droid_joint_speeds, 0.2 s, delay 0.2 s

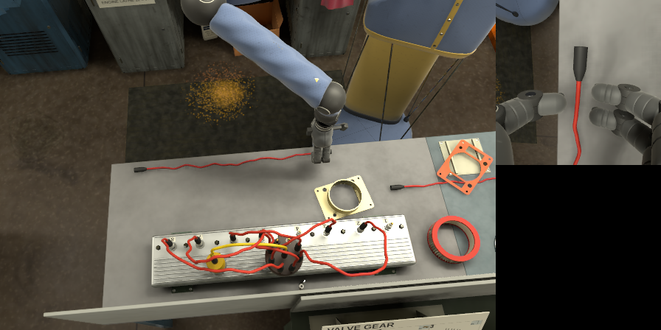R joints 96 44 -119 128 -67 -12 146, 556 -209 44, -1 0 -100, 91 42 -1, 26, tips 0 -25 159, 15 23 160, -15 24 160. Torso joints 764. Base. Camera 1238 -182 1350, -38 -17 -91, -34 94 -3

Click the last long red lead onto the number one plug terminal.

[0.07, -0.12, -0.07, 0.04, 0.05, 0.02, 0.15, 0.89, 0.000, 0.022, 0.001, 0.000, -0.026, -0.001, 0.000, -0.026, 0.001, -0.070, 0.000, 0.000, 0.00]
